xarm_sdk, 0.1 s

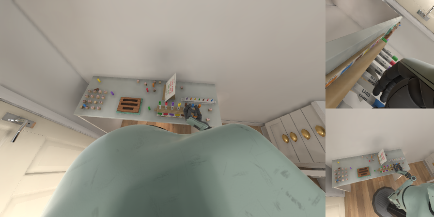R 264 -388 104, 80 -61 1, 60 79 -5, 23, tips 20 35 149, 31 77 150, 8 76 150, -13 50 72. Base. Head -33 62. Camera 84 -35 739, 39 -25 -88, -54 -84 0
arm.set_servo_cartesian([264.1, -387.8, 104.1, -82.8, 87.0, -120.1])
arm.set_gripper_position(168)
arm.move_thumb(19.7, 34.6, 149.2)
arm.move_index(31.1, 77.3, 149.7)
arm.move_middle(7.5, 75.7, 150.0)
arm.move_ring(-13.3, 49.9, 72.4)
base.move(0.0, 0.0, 0.0)
head.move(-33.0, 62.1)

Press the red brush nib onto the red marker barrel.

arm.set_gripper_position(164)
arm.move_thumb(19.8, 35.3, 149.1)
arm.move_index(31.1, 76.9, 149.7)
arm.move_middle(7.5, 75.7, 150.2)
arm.move_ring(-13.3, 48.9, 78.4)
